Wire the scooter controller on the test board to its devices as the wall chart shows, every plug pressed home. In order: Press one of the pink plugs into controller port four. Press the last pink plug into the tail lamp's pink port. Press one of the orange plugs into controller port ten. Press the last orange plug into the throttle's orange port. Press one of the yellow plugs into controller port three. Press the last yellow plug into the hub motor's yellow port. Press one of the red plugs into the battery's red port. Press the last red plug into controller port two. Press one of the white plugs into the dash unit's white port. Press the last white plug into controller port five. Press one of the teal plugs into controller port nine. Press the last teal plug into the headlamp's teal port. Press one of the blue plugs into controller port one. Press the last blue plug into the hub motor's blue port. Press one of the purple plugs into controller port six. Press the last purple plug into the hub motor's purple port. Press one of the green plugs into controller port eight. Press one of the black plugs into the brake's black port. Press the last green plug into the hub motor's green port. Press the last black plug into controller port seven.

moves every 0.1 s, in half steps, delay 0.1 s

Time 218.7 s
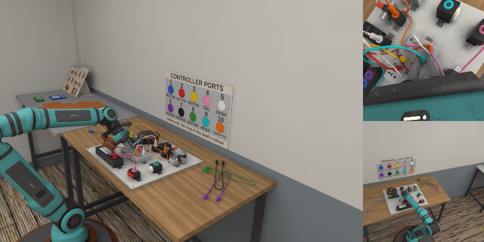C519 R439662590557582495492500400019

R486450499500502504500
R482422500503506508500
R478386502503514516500
R474362506504522526500
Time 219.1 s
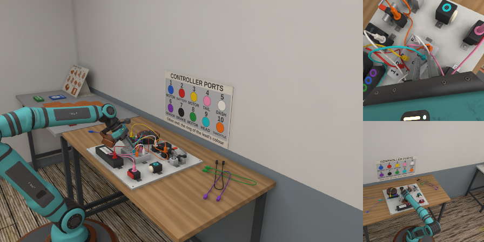C519 R437656590556583495491500400019

R474346519506532538500
R473346536511542547500
R469366567516548552500
R464392599519550555500
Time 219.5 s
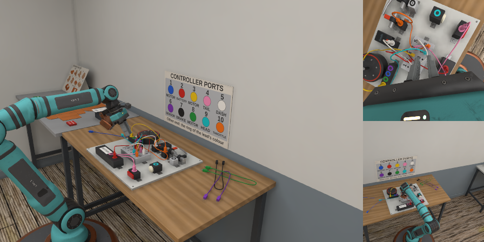C519 R433635592541591491477501403019

R455428631523550556500
R449458657525550555500
R443480672529550553500
R441492680532552551500
